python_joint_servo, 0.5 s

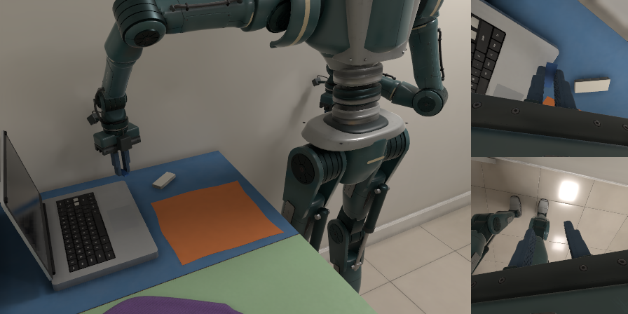R joints -20 12 -22 127 3 -103 5, 232 -162 833, 0 0 -100, 35 -94 0, 44. L joints 29 93 -76 90 93 -42 11, 259 575 854, 0 1 -100, 25 -97 -1, 15. Torso joints 508. Base. Camera -709 776 1426, 75 -44 -49, -50 -86 0
right.servo_j([-0.352, 0.212, -0.377, 2.209, 0.056, -1.802, 0.085])
right.gripper.move(0.044)
left.servo_j([0.499, 1.620, -1.328, 1.571, 1.623, -0.741, 0.193])
left.gripper.move(0.015)
torso.move(0.508)
base.move(0.000, 0.000, 0.000)

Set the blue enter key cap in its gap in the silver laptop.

left.servo_j([0.492, 1.490, -1.306, 1.046, 1.971, -0.836, -0.629])
left.gripper.move(0.000)
